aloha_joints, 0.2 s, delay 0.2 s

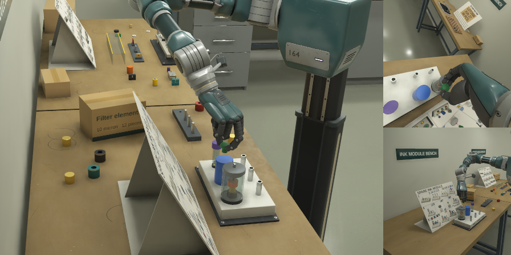R joints 102 43 -114 111 -66 40 144, 447 -9 172, 0 0 -100, 0 100 0, 15, tips 16 31 124, 24 61 125, 5 62 125, -10 43 56, -22 41 51. Torso joints 760. Base. Camera 1503 671 803, -72 -54 -43, -61 79 5
[1.779, 0.743, -1.992, 1.941, -1.143, 0.692, 2.507, 0.16, 0.016, 0.031, 0.124, 0.024, 0.061, 0.125, 0.005, 0.062, 0.125, -0.010, 0.043, 0.056, -0.022, 0.041, 0.051, 0.760, 0.000, 0.000, 0.000]

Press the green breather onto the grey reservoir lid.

[1.762, 0.616, -1.968, 1.853, -1.138, 0.674, 2.546, 0.01, 0.016, 0.049, 0.118, 0.022, 0.051, 0.122, 0.005, 0.053, 0.121, -0.010, 0.044, 0.056, -0.021, 0.041, 0.051, 0.760, 0.000, 0.000, 0.000]
